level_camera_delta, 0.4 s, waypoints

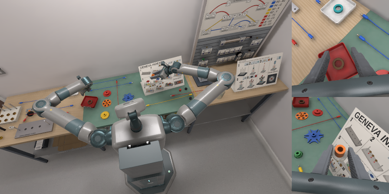R -15 953 894, -69 64 33, 43 0 90, 39. L -660 1051 827, -47 84 26, 49 0 87, 58. Base. Camera 1192, -7 82 57, 100 8 0

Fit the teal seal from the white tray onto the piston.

R499500500500500500490 L361535579500558500503 B500500500
